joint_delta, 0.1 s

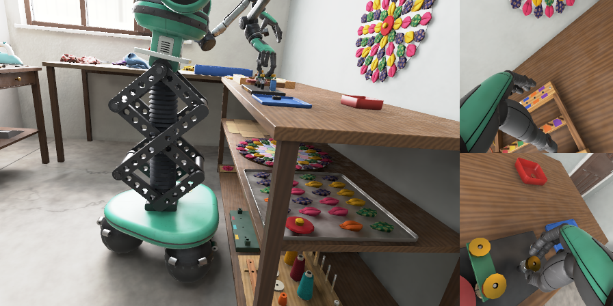R joints 112 8 -112 114 79 -100 155, 380 -4 884, 0 0 -100, 63 -77 0, 25, tips 15 26 124, 24 66 125, 6 66 125, -10 40 65, -22 39 59. L joints 30 59 13 117 61 -99 16, 468 392 1051, 0 0 -100, -100 0 0, 96, tips 15 12 123, 21 -106 124, 4 -106 125, -13 -107 122, -28 -104 102. Torso joints 231. Base. Camera 119 -1169 916, 12 94 -31, 99 -10 9

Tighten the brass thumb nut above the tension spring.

R527533475570422564397501t501500500i500502500m500502500r500500501l500500501 L501500500501500499501500 B500500500
